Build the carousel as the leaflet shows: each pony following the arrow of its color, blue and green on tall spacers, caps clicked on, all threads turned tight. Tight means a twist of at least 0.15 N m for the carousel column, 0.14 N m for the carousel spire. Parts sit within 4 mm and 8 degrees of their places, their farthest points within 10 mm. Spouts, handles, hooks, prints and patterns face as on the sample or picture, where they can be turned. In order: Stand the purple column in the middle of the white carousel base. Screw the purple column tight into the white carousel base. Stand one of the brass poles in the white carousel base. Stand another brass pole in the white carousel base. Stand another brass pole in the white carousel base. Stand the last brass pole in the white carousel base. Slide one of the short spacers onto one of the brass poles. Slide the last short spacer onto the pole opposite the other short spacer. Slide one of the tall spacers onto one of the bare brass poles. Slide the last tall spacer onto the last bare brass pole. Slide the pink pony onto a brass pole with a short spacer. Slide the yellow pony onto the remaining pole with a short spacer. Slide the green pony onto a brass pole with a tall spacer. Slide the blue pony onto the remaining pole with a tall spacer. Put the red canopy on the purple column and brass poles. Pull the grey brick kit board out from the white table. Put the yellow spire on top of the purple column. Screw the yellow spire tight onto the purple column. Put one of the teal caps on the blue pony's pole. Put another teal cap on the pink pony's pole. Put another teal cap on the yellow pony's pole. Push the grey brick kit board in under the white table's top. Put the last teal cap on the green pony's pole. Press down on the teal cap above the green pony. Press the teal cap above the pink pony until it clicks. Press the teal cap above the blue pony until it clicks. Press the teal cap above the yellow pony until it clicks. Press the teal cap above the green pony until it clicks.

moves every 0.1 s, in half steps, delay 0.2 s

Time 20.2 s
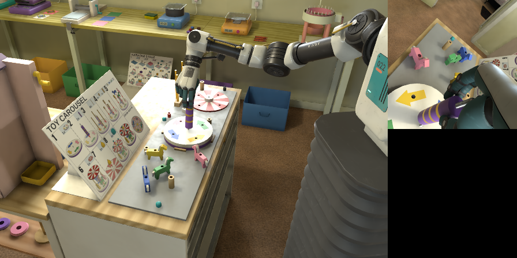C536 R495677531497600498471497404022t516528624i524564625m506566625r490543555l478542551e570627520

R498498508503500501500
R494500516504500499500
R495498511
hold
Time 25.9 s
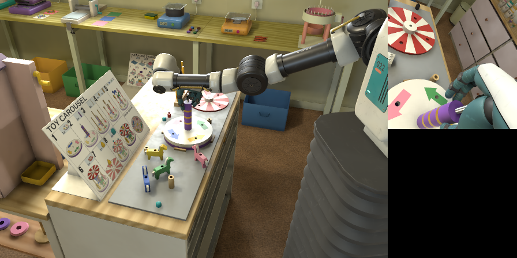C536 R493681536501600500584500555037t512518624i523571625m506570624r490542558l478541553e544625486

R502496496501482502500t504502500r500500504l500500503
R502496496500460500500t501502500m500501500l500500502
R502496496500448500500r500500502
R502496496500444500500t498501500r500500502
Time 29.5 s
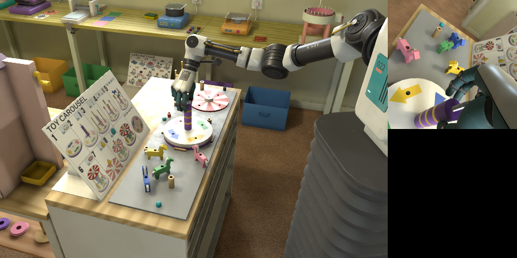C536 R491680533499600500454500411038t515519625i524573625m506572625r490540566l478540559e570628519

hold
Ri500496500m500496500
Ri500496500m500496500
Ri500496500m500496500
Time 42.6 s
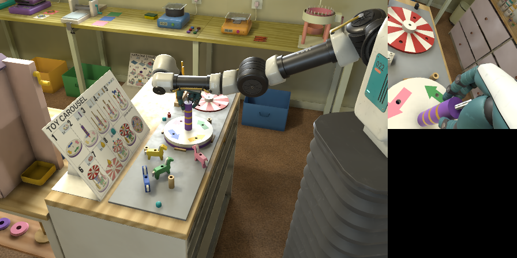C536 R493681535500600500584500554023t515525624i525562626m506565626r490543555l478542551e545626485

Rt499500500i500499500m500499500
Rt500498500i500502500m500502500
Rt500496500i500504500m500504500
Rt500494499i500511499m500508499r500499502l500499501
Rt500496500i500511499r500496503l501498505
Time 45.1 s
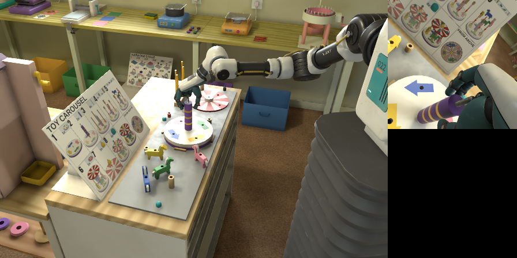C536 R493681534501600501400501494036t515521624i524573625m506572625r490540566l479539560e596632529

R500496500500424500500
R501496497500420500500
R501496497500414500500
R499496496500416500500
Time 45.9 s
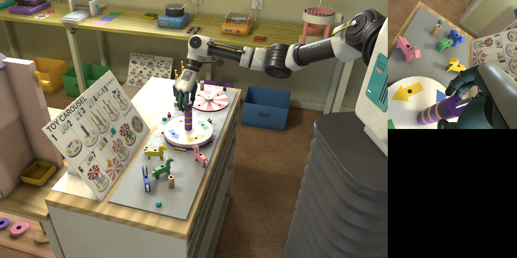C536 R493681534499600499463499407036t515521624i524573625m506572625r490540566l479539560e565626517

hold
hold
hold
Rt500504500i499495500m500495500
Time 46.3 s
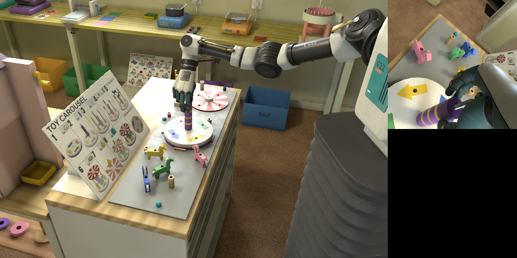C536 R493681533500600500471499404036t515521624i524573625m506572625r490540566l479539560e563625516

hold
R503496498t499504500i500495500m500495500
Rt499499500i500495500m500495500
Ri500495500m500495500
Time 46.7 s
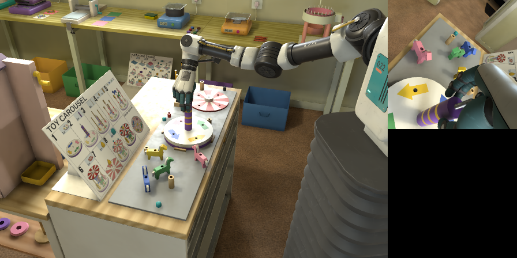C536 R493681533500600500471500404030t516523624i523568625m506568626r490540566l479539560e563625516

Ri500495500m500494500
Ri500497500m500500499
Rt500506499i500498499m500498498
Rt501510498i499497499m500496498r500500498l500501498
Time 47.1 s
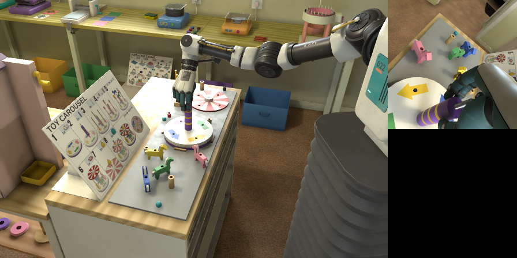C536 R493681533500600500471500404027t515522624i524564626m506564626r490540566l479539560e563625516

Rt501511498i499496498m500495498r500500497l501500497
R503496498500502500500t501508499i499496499m500495499l501501497
R503496501500524500500t500507499r500500497l501501497
R503496501500552500500r500500497
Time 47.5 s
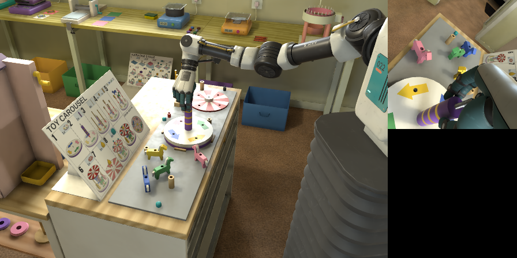C536 R493681534500600500470500404024t515524624i524564625m506564625r490540563l479539557e563625516

R504496502501572502500t500508498l500500498
R504496502500582500500t500509498i499494498m500494498r500500497l500500498
R503496501500586500500t500510498i499493498m499493497l500500498
R503496501500584500500t500509498r500501497l500501498
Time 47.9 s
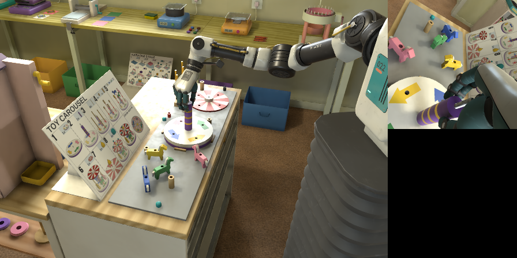C536 R492681534500600500431500427024t516525624i524565626m507565626r490540560l479540554e581630525

R504496499501578502500l500501498
R503496498501578502500m500493497
R502496499501578502500r499501499l500501499
R503496501500578500500
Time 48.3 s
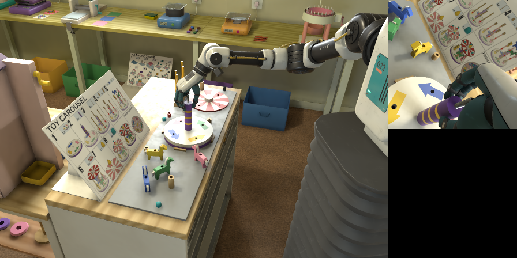C536 R492681534500600500403500477024t515525624i524564625m506565625r490541557l478541552e595631529

R504496499500584500500
R504496499500596500500t500509498r500501499
R503496501502608499500
R504496499502614499500
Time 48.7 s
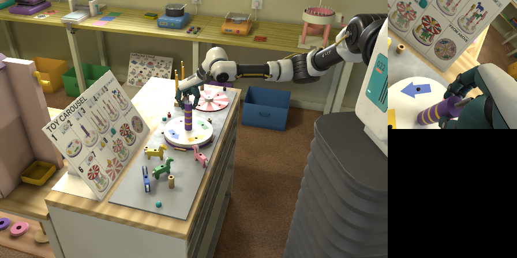C536 R492681534500600499407500537024t515525624i524564625m506565625r490542557l478542551e596641521

R503496498502616499500
R503496498502616499500
R503496498501614497500
R506496498501614497500
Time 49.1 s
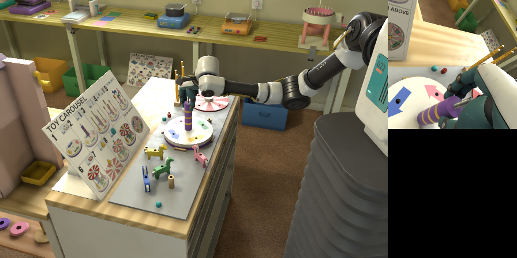C536 R493681534499600499464500593024t516525624i524564625m506564625r490542556l478542551e580651499

R505496497502610499500
R505496497502606499500
R505496497500600500500
R505494497500586500500t498510498i499494498m500494498
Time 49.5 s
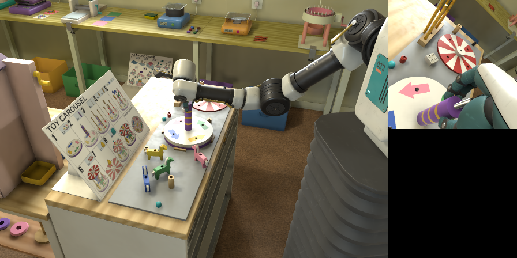C536 R493681534500600500543500590024t516525624i524564625m506564625r490542556l478542551e559643488

R503494498500574500500
R503496498500550500500
hold
R505494497500504500500
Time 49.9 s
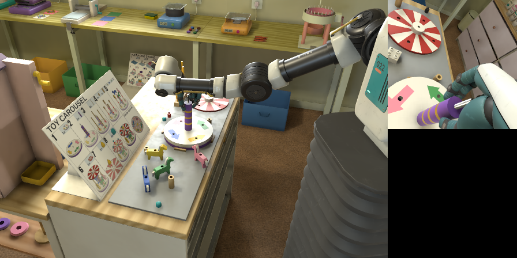C536 R493681534500600500583500556024t514525624i524563625m506564625r490542556l478542551e545627485

R505494497500500500500t501510498i499495499
hold
Rt501510498
Rt500505499i499498499m500497499
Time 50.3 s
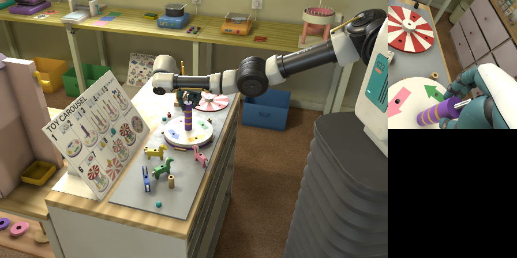C536 R493681534501600500584499554024t514524624i524563625m506564625r490542556l478542551e544625485

Rt499500500i500500499m500501500
Rt499497500i500502500m500502500
Rt499496500i500504500m500504500
R503496498t500495500i500507500m500507500r500499502l500499502
Rt501499500i500507500r500499504l501498503
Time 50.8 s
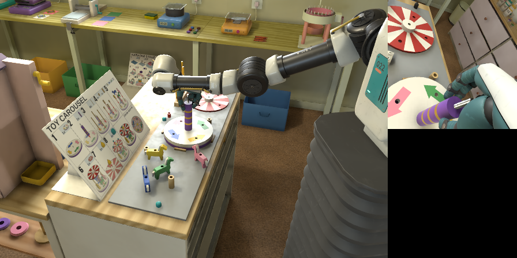C536 R493681534500600500584500554028t514523624i524566625m507566625r490542556l478542551e544626485

Ri500504500l501498506
Rr500499506l500500504
R503496498500484500500l500500503
R503496498500458500500r500499505l500500502
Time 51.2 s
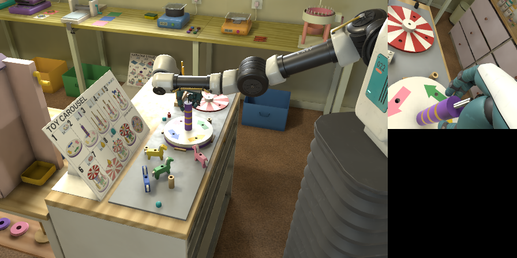C536 R493681534500600500584500555037t514521624i524572625m507573626r490541560l479540556e544625485

R503498498500436500500r500500502
R504496499500418500500r500500502l500500501
R503496501501404502500l500500501
R502496499501396502500
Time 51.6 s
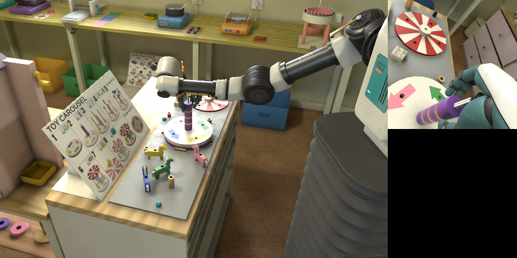C536 R493681534501600500561500579037t515521624i524572625m507573626r490540565l478540558e555639487

R501496497500390500500
R501496497500388500500l501499501
R501496497500386500500
R501496497498386501500
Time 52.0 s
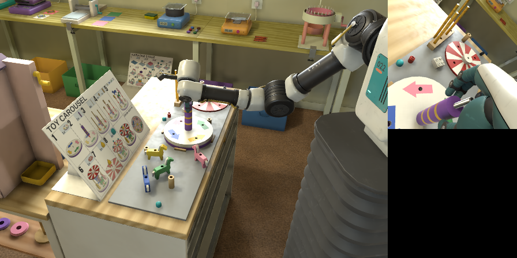C536 R493681534501600500490500599037t515521624i524572625m507573626r490540566l478540559e576651496

R501496497498386501500
R501496497498384501500
R501494497498388501500
R499494498498400501500
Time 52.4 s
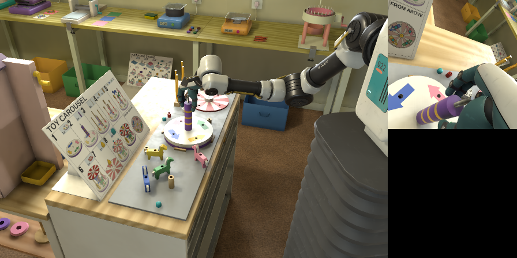C536 R493682534501600501420500560037t515521624i524572625m507573626r490540566l479539560e594645516

R499494498498416501500
R499496498498422501500
R498496501498424501500
R498496501498424501500
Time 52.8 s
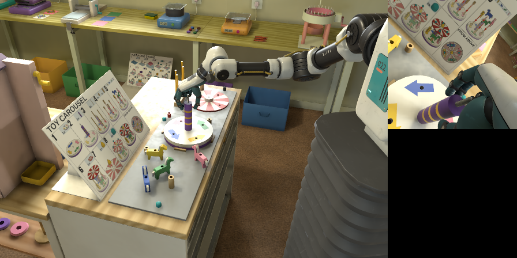C536 R493681534501600501400501494037t515521624i524572625m507573626r490540566l479539560e596632528

R500496500500424500500
R501496497500420500500
R501496497500418500500
R501496494500418500500
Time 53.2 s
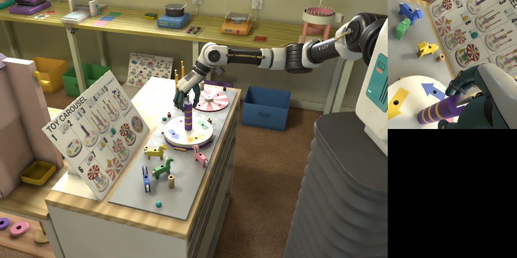C536 R493681534500600501418501443037t515521624i524572625m507573626r490540566l479539560e586630527

R501496494500422500500
R503494493500436500500
R503494493500464500500
hold
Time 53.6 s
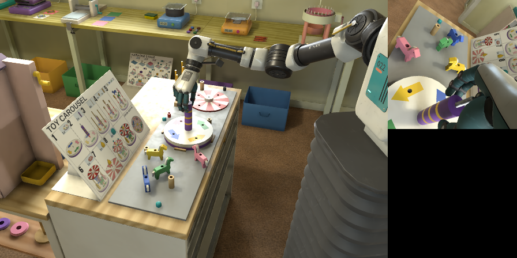C536 R492681534499600499461499408037t515521624i524572625m507573626r490540566l479539560e566626517

R507496500502498499500
hold
hold
Rt500505500i500495500m500494500
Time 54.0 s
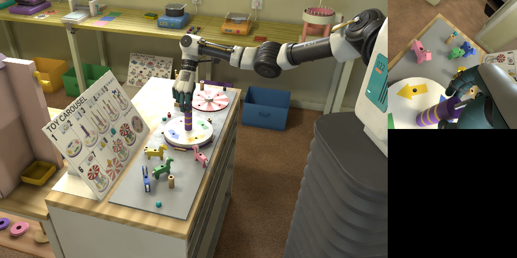C536 R493681534500600499471499404037t515521624i524572625m507573626r490540566l479539560e563625515

hold
Rt500505500m500494500
Rt500499500i500495500m500494500
Rt500499500m500494500
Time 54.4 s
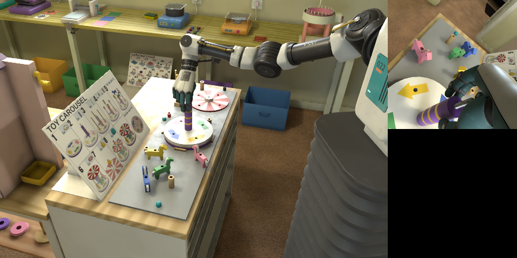C536 R492681534500600500471500404029t515524625i524568625m507568626r490540566l479539560e563625515

Ri500495500m500499500
Ri500495500m500500499
Rt500503500i499499500m500497499
Rt501508498i499498499m500494498r500500499l500500499
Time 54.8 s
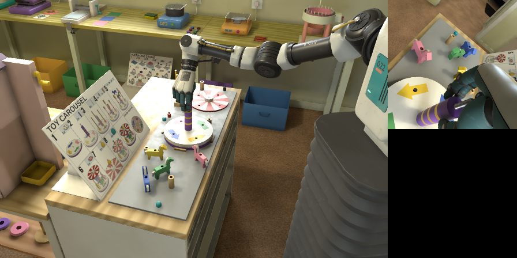C536 R492681533500600500471500404027t515522625i524564626m507565626r490540566l479539560e563625515

Rt501510498i499497499m499493498r500500497l500500497
R504496499500508500500l501500497
R504496499502534499500i499496499r500500497
R504496499502558499500r500500497l501501497
R504496499501574502500t500510498i499495498m500493498
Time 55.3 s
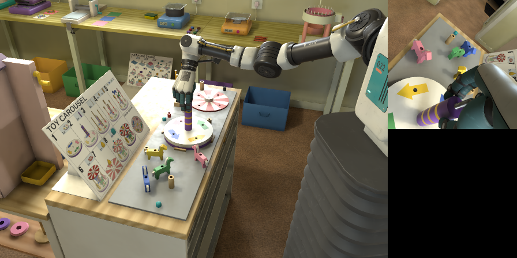C536 R492681534500600500466500406025t515524624i524564626m506564626r490540564l479539557e567627518

R504496502499584503500t500511498i499494498r500500497
R504496499498586501500m500492497r500500497l500500498
R504496499500582500500l500500498
R502496499500578500500r500501497l500500498
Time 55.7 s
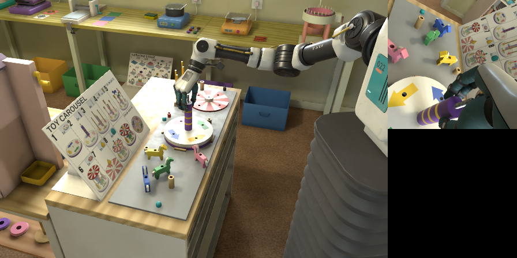C536 R492681534500600500423500437024t515526624i524565625m506565626r490540560l479540554e587630528

R502496499500578500500
R503496498501580502500
R503496498501580502500r499501499l500501499
R504496499500586500500
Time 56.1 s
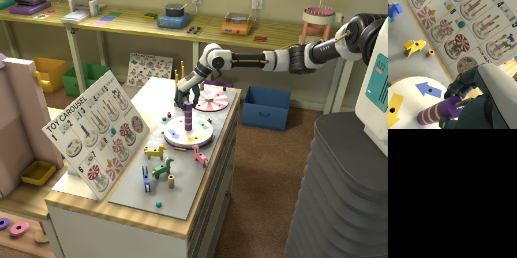C536 R492681534501600500401501488024t515525624i524565625m506564626r490541557l479540552e597633528

R503496501500600500500
R504496499502612499500r500502499l500501499
R503496498502614499500
R503496498502616499500
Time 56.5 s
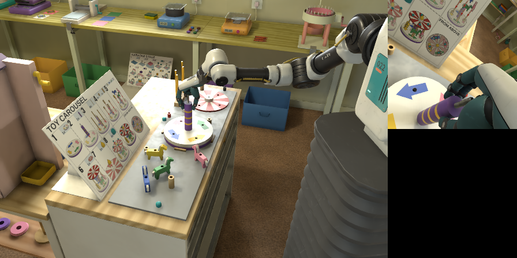C536 R492681534500600499414500551024t515525624i524565625m506564626r490541557l478541551e593646514

R504496499502614499500
R503496498501614497500
R505496497501614497500t498511497
R505496497500610500500
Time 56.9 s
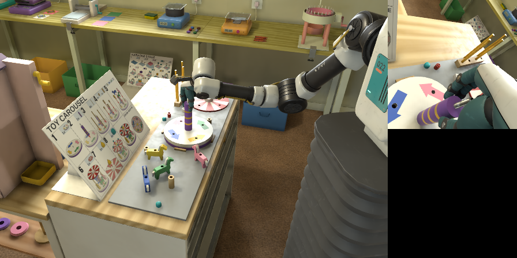C536 R493681534500600500480500598024t516525625i524564625m506564626r490543556l478542551e573650494

R505496497500606500500
R505496497500596500500
R504496495502584499500
R504496495500568500500
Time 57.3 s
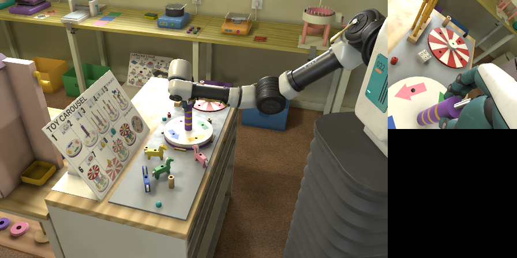C536 R493682534500600500555500583024t514524624i524564625m506564626r490543556l478542551e554637486

R505494497500542500500
hold
hold
hold
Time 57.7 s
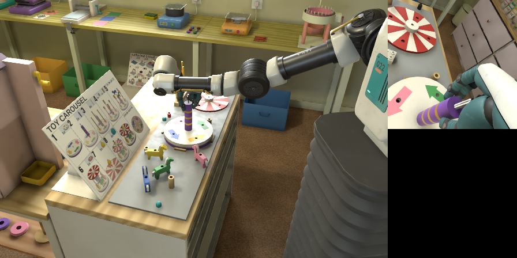C536 R493682534501600500584499554024t514524624i524563625m506564626r490543556l478542551e544626485

Rt500506499i500497499m500496499
Rt500501500i500499500m500499500
Rt500498500i500502500m500502500
Rt500496500i500504500m500504500
Rt500495500i499508500m500509499r500499502l500499501
Rr500498504l500498504
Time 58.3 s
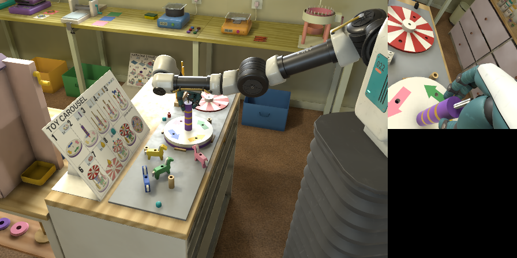C536 R493681534500600500584499555029t514522624i524566625m506566626r490543556l478542551e544626485

R503498498t501500500i500504500m500504499r500497505l501498506
Rt501502500r500499506l500500504
R502496499500488500500l500500502
R503496498500464500500r500500504l500500502
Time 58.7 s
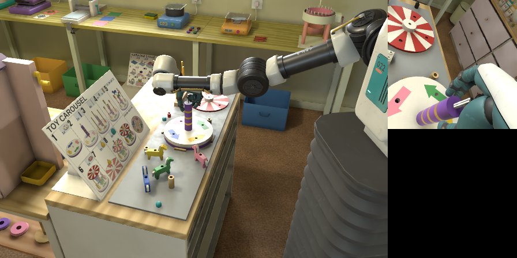C536 R493682534500600500584500555037t515520624i524572625m506573625r490540561l478540556e544626485

R503496498500442500500r500500502
R504496499500422500500r500500502
R503496501500408500500l501500502
R502498499500396500500
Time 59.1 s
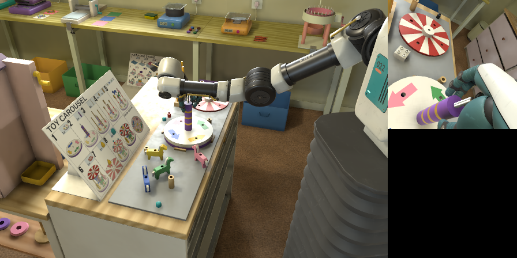C536 R493681534500600500557500582036t515521624i524572625m506573625r490540565l478540558e555639486

R502496499501390502500
R501496497501386502500l500499501
R501496497500386500500
R501496497498386501500
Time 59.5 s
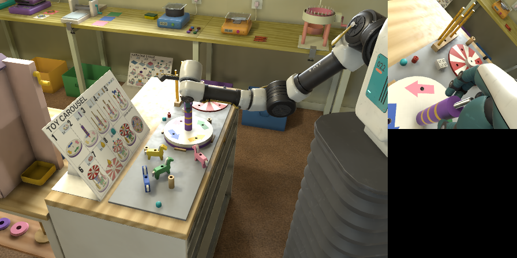C536 R493682534500600501484500599036t515521624i524572625m506573625r490541566l479539559e575651495

R501494497498386501500
R501494497498386501500
R501496497498388501500
R499496498498400501500
